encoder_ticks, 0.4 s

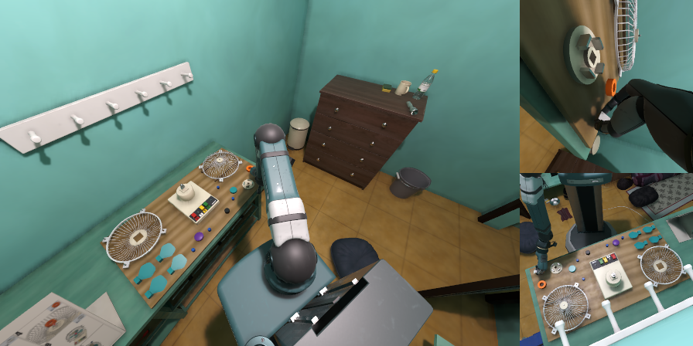R joints 24 64 104 -42 -56, 601 -259 810, 21 -64 -74, 95 31 0, 6, tips 14 31 125, 15 61 125, 7 44 72. Torso joints 718. Base. Camera 5 132 1666, 54 -35 -77, -54 -84 0
2318,2781,3232,1569,1408,6,14,31,125,15,61,125,7,44,72,718,0,0,2048

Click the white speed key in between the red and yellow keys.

2314,2795,3240,1514,1369,11,14,27,125,15,66,125,6,44,71,718,0,0,2048
